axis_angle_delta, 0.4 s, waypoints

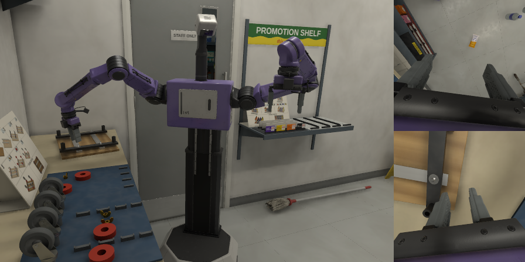R 271 -617 108, -15 7 -99, 47 88 -1, 36. L 437 392 357, 0 0 -100, 0 100 0, 94. Base. Camera 1482 274 550, -94 -19 -27, -20 98 2

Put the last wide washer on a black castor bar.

right position: 2.0 1.7 -1.5; rotation: 0.12 0.08 -0.99 5.0
left position: 0.0 0.0 0.0
base: 0.0 0.0 0.0
